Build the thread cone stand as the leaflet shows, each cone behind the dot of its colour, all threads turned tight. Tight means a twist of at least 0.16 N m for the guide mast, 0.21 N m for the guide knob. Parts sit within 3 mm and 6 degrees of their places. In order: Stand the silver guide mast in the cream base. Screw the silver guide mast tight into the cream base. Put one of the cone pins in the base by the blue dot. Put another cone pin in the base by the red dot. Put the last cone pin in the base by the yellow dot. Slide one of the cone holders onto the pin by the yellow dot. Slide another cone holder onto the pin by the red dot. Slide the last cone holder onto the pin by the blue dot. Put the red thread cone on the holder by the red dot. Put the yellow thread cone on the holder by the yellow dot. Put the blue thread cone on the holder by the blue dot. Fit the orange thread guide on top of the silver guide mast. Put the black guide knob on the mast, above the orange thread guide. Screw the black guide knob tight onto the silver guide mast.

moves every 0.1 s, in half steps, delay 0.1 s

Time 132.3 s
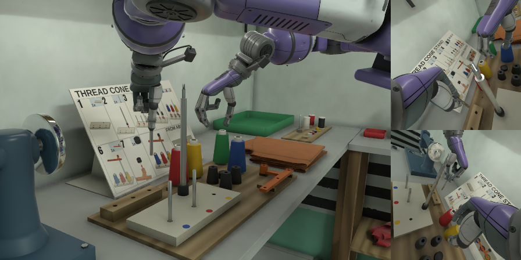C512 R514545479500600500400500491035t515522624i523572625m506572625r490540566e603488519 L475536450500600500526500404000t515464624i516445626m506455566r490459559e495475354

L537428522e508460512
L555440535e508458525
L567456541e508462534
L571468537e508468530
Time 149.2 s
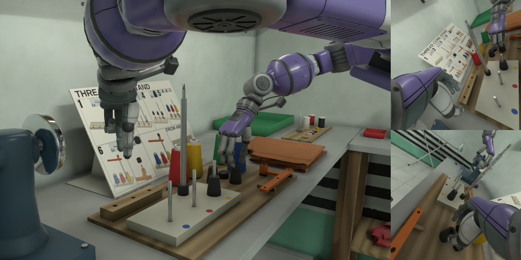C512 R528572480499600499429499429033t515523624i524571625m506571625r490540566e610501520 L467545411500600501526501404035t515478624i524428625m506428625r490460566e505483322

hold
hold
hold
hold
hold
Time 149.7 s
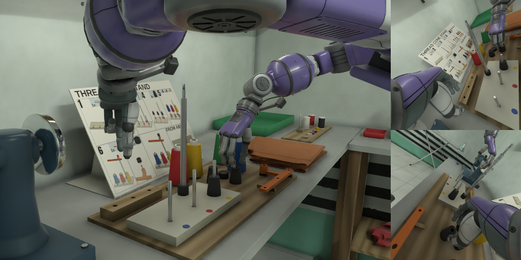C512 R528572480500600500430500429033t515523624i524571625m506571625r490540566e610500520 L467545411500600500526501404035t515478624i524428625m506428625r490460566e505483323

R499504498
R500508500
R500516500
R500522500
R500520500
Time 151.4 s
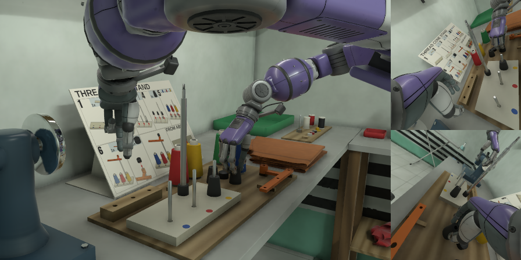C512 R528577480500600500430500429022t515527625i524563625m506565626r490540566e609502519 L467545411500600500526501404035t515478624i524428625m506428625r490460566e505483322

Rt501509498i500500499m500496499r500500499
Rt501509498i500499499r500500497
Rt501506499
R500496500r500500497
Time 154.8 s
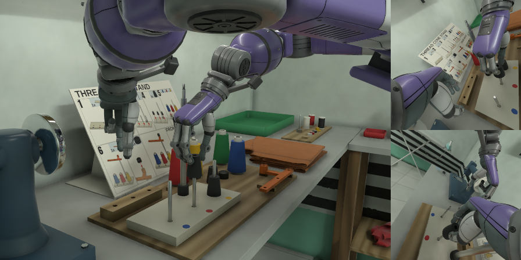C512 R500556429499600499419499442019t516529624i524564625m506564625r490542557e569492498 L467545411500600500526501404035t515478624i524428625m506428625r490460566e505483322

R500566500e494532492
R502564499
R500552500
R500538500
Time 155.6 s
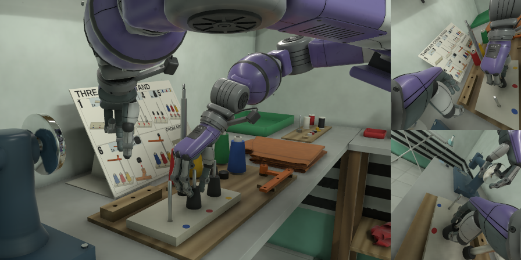C512 R500572429499600499419499442019t515529624i524564625m506564625r490542557e568501496 L467545411500600500526501404035t515478624i524428625m506428625r490460566e505483322

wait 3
Rt500504499i500499500m500497499 L488500508
Rt500499500i500499500m500499500 L474500519
Ri500501500m500501500 L456500533
R498500501t500499500i500502500m500502500 L446500540
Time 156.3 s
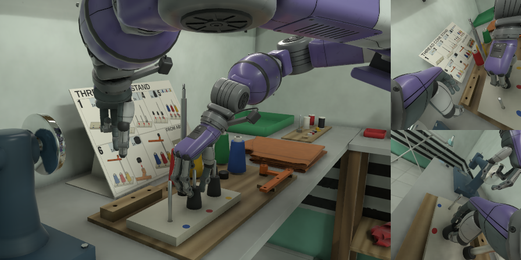C512 R500572429499600499419499442021t515528624i524564625m506564626r490542557e568501496 L462545415500600500527501404035t515478624i524428625m506428625r490460566e502483327

R500488500t500498500i500503500m500503500 L452502534e475494550
R500472500t500497500i500503500m500503500 L467500523e484492537
R503450501t500496500i500504500m500505500r500499503 L485498510498500501500
R506432504500498500500i500504500r500499505
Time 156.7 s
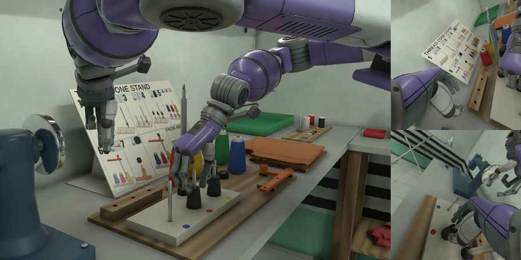C512 R500567429499600499419499442028t515525624i524568625m506568626r490542558e569497497 L455545420500600500526500404035t515478624i524428625m506428625r490460566e499482335

R520422515500492500500t500498500r500499506 L500502500500500500500
R535422527500486500500r500499505
R554432543501480497500
R563442556501474497500r500500502e566466553
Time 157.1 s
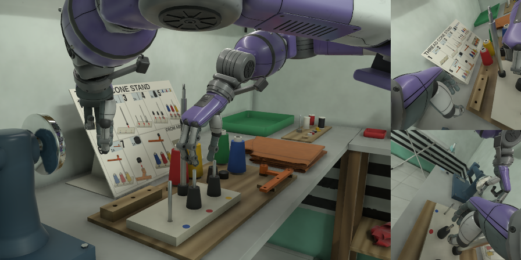C512 R507552435499600500424499435033t515523624i524571625m506571626r490540565e575489504 L455545420500600500526500404035t515478624i524428625m506428625r490460566e499482335

R553462572499472498500e568484549
R532480584499472498500
R509496600499470498500
R495512609499470498500
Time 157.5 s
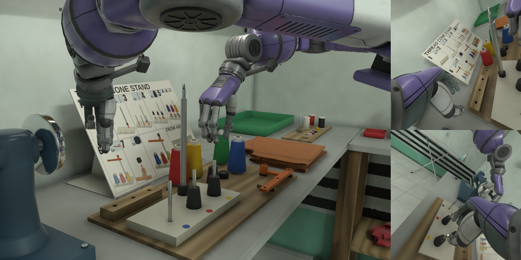C512 R514546451500600500438499421033t515523624i524571625m506571626r490540566e588489512 L455545420500600500526500404035t515478624i524428625m506428625r490460566e499482335

R489520610500472500500
R487526606502470499500
R492544588502470499500e493532495
R496566569502470499500e486536489
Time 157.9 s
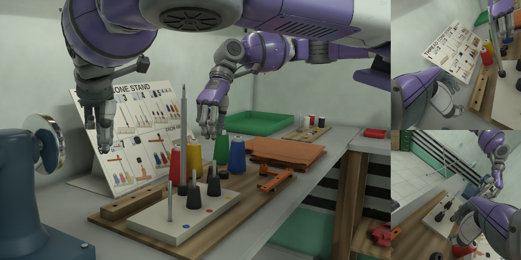C512 R512552472500600499455499411033t515523624i524571625m506571626r490540566e590497513 L455545420500600500526500404035t515478624i524428625m506428625r490460566e499482335

R501588544502472499500e481546485
R503594525500474500500e480550481
R504576513501480502500
R503550510503488501500
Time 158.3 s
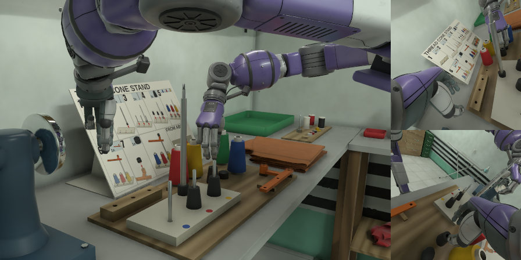C512 R512569479500600499472499404033t515523624i524571625m506571626r490540566e587506510 L455545420500600500526500404035t515478624i524428625m506428625r490460566e499482335

R500526504503494501500
hold
L500500500
R500498500500500500500
hold
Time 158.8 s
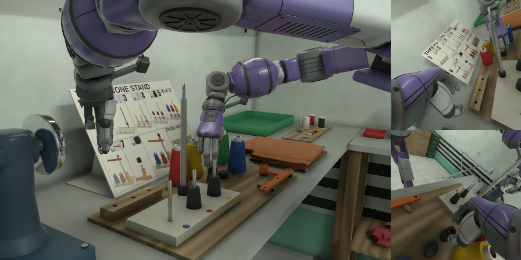C512 R512572480500600500474500403033t515523624i524571625m506571626r490540566e586508509 L455545420500600500526500404035t515478624i524428625m506428625r490460566e499482335

hold
R500500500
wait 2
R500504500
R500510500
R498518501
R498524501
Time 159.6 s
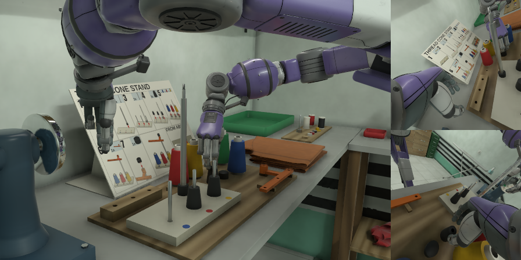C512 R512574480500600500474500403033t515523624i524571625m506571626r490540566e586509509 L455545420500600500526500404035t515478624i524428625m506428625r490460566e499482335

R498520501
R500514500
hold
hold
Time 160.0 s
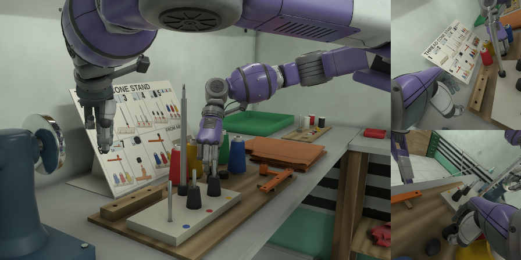C512 R512577480500600500474500403033t515523624i524571625m506571626r490540566e585510508 L455545420500600500526500404035t515478624i524428625m506428625r490460566e499482335

R500500500
Rt500505500i500496500m500494500
hold
Rt500505500i500496500m500494500
Rt500504500i500496500m500494500
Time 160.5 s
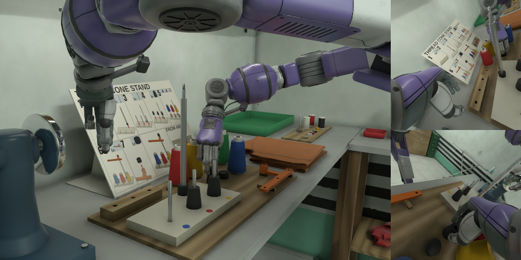C512 R512577480500600500474500403023t515528624i524567625m506565626r490540566e585510508 L455545420500600500526500404035t515478624i524428625m506428625r490460566e499482335

Rt500504500i500496500m500494500
Rt500499500i500495500m500500499
Ri500495500
Rt500505499i499500500m500496499
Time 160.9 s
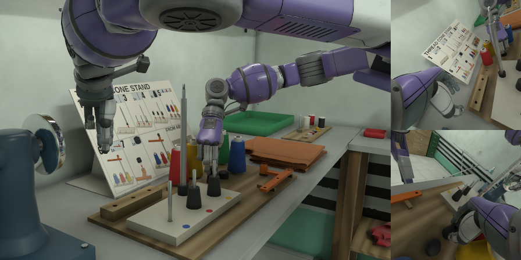C512 R512577480500600500474500403022t515526625i524562626m506564625r490540566e585510508 L455545420500600500526500404035t515478624i524428625m506428625r490460566e499482335

Rt501511498i499499499m500494499r500500498
Rt501508498i499500499m500495499r500500497
R500498500i500498499
R500494500r500500497
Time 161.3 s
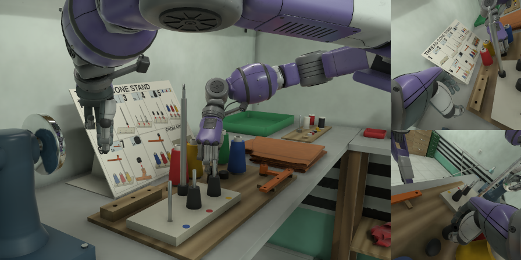C512 R512577480500600500474500403020t516528624i524563625m506562626r490541563e585510508 L455545420500600500526500404035t515478624i524428625m506428625r490460566e499482335

R497476495500502500500t500507499
R496454487500506500500r500501498
R496430473500514500500m500495498r500501498e510458515
R500418455500520500500e516448519
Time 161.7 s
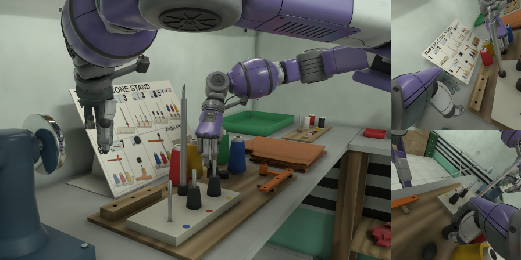C512 R512569477500600500470500405020t516528625i524563625m507562626r490541560e586506510 L455545420500600500526500404035t515478624i524428625m506428625r490460566e499482335

R512418438500522500500t500508498e521448521
R529426423500522500500e528450522
R540434414500522500500t500509498m499494498r500500499
R541440411498524501500i499497500
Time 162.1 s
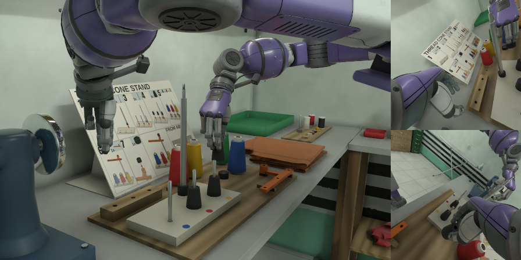C512 R516553463500600501455501410019t516528625i524563625m506562626r490542559e591495514 L455545420500600500526500404035t515478624i524428625m506428625r490460566e499482335

R525448410497524499500r499501498
R494462414499524498500i499497499
R461472410499524498500e435458463
R432482411499524498500
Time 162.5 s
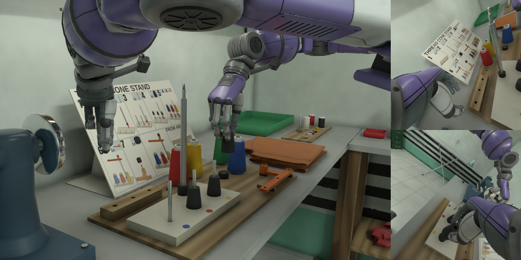C512 R516545445500600500441501419019t516528625i523563625m506562626r489543557e586487511 L455545420500600500526500404035t515478624i524428625m506428625r490460566e499482335

R418486413498524501500
R413492413498524501500
R415494412499526503500e419482420
R419498415501524502500e424484412
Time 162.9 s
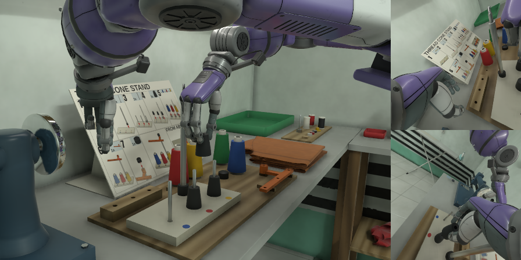C512 R500542426501600500428500430019t516528625i523563625m506562626r489543557e568483496 L455545420500600500526500404035t515478624i524428625m506428625r490460566e499482335

R431510422501522502500e438494419
R448526434500520500500e452506430
R468536453498516501500
R483530475499510503500t499508498
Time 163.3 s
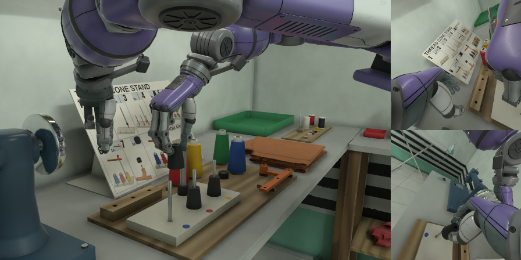C512 R489546413501600500420501441019t516528625i523563625m506562626r489543557e557483481 L455545420500600500526500404035t515478624i524428625m506428625r490460566e499482335

R494518492501504502500
hold
hold
hold
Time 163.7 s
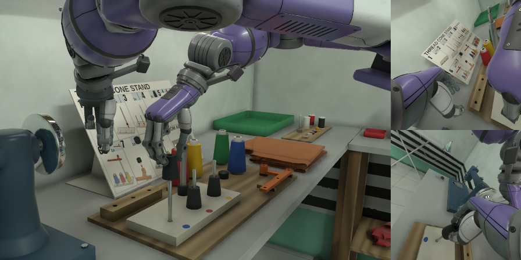C512 R488549411500600500419500442019t515528625i523563625m506562626r489543557e556484480 L455545420500600500526500404035t515478624i524428625m506428625r490460566e499482335

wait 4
R500502500501500502500
R500504500504500503500
R500508500504500505500t499508498m500493497
R500514500504500505500e497516499
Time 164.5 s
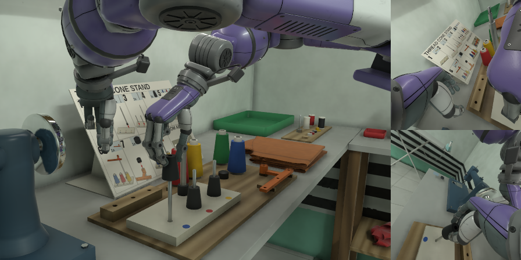C512 R488549412499600501419500442019t515528625i523563625m506562626r489543557e556484480 L455545420500600500526500404035t515478624i524428625m506428625r490460566e499482335

R500522500e499530503
R500532500e498536501
R500544500e500540500
R502560499e499558498
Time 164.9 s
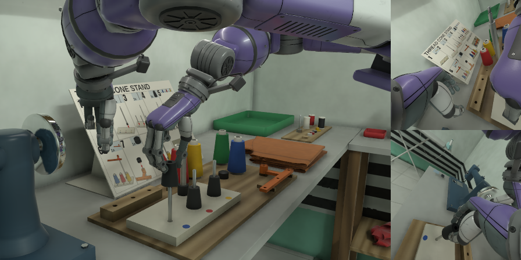C512 R488554412497600503419499442019t514528625i523563625m506562626r489543557e556491480 L455545420500600500526500404035t515478624i524428625m506428625r490460566e499482335

R502566499e504568498
R500566500e508574498
R500556500
R500542500
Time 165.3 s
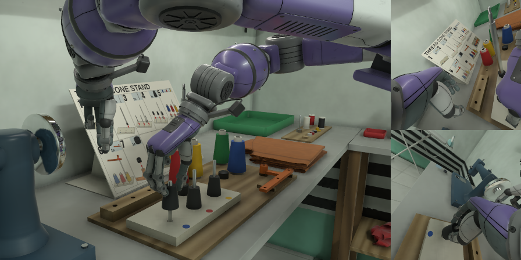C512 R488567411497600503419499442019t514528625i523563625m506562626r489543557e557504479 L455545420500600500526500404035t515478624i524428625m506428625r490460566e499482335

R500524500
R500512500e504520500
R500504500
hold
